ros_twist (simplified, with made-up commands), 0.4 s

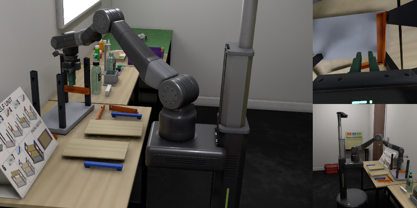R 606 -457 948, 0 -1 -100, -19 -98 1, 16. Base. Camera 37 1530 1669, 7 -92 -37, -100 -8 3

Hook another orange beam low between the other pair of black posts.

twist: {linear: {x: -0.078, y: 0.071, z: -0.043}, angular: {x: 0.01, y: 0.02, z: -0.91}}
gripper: {position: 0.020}
cmd_vel: {linear: {x: 0.000, y: 0.000}, angular: {z: 0.000}}
